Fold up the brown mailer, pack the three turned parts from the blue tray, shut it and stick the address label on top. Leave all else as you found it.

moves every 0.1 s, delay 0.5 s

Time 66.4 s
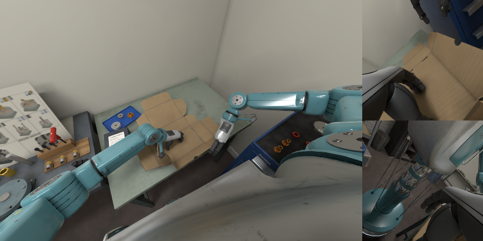C552 R543633316493600500447497415072t515505624i521591626m504593625e610556307 L491652327500600500422500438066t515494625i521414625m504411625e425590260 E474552

R496507500517484498500t500502500i500495500m500495500
R496511500515485498500t499500500i500496500m500495500
R496519499510490499500t500502500i500496500m500495500
R497527498t500499500i500499500m500499500e492511503
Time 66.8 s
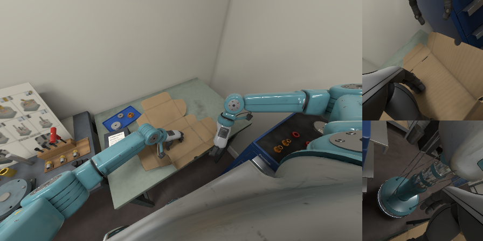C552 R540633318493596526473524407066t515509624i521588625m504590625e609557308 L491652327500600500422500438066t515494625i521414625m504411625e425590260 E474552

R495527504501499500500t501507500i500495500m500498500
R489521513t500501500i500499500m500498500
R488509516t500504500i500497500
R490495515t500498500i500502500
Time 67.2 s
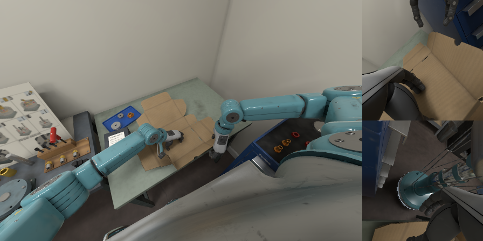C552 R538636318488588546495545411055t515512624i521582625m504583625e607560309 L491652327500600500422500438066t515494625i521414625m504411625e425590260 E474552

R494488512t500496500i500503500m500501500
R495488511t500498500i500501500m500499500
R494490512t500495500i500504500m500503500
R494491512t500499500i500501500m500500499
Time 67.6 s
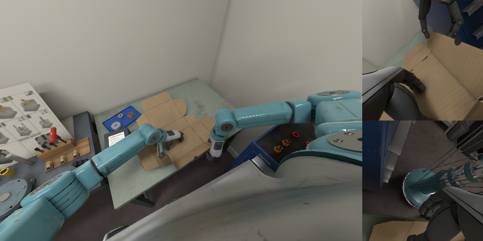C552 R535646321487587547497547412049t515516625i521578625m504581625e602565312 L491652327500600500422500438066t515494625i521414625m504411625e425590260 E474552

R494492513t500494500i500506500m500505499
R494493513t500499500i500501500m500500499
R495494510500506499500t500494500i500506500m500504500
R499496504499516498500t500498500i500501500m500499500
